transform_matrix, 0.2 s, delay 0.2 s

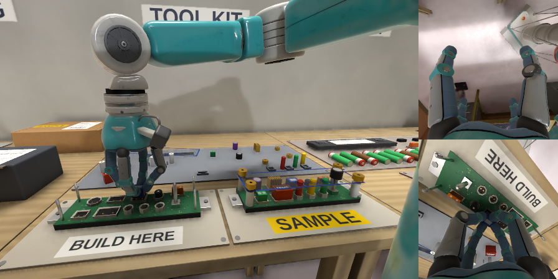R 416 -172 892, 1 0 -100, 70 72 1, 14, tips 0 -13 122, 12 0 121, 0 14 122, -12 0 121. L 311 399 1148, 0 0 -100, 0 -100 0, 126, tips 0 73 123, 73 0 123, 0 -73 123, -73 0 123. Base. Head -46 17. Camera 142 -67 1058, 67 -69 -29, -72 -70 0
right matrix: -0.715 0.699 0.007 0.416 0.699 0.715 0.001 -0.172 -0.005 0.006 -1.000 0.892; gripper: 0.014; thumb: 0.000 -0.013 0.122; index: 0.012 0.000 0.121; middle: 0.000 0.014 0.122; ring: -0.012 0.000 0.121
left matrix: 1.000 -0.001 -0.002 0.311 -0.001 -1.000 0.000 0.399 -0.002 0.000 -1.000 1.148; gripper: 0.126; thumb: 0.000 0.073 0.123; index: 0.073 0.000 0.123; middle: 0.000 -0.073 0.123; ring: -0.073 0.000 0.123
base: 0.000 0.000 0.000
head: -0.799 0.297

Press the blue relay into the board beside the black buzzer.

right matrix: -0.738 0.675 0.007 0.416 0.675 0.738 0.001 -0.172 -0.004 0.005 -1.000 0.889; gripper: 0.000; thumb: 0.000 0.007 0.109; index: -0.010 -0.001 0.107; middle: 0.000 -0.015 0.102; ring: 0.012 -0.001 0.105
left matrix: 1.000 -0.002 -0.001 0.312 -0.002 -1.000 0.000 0.398 -0.001 0.000 -1.000 1.148
